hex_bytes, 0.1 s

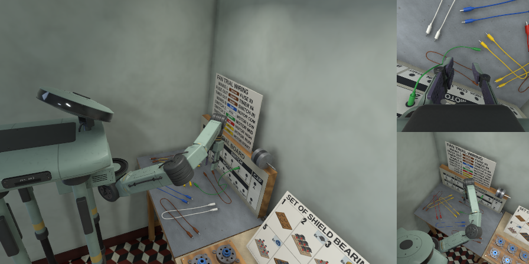R 107 702 989, -10 99 -11, -75 0 66, 41. Base. Camera 867, 3 46 89, 100 -7 0

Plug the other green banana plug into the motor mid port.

82583B8367C18029CDA98800800800
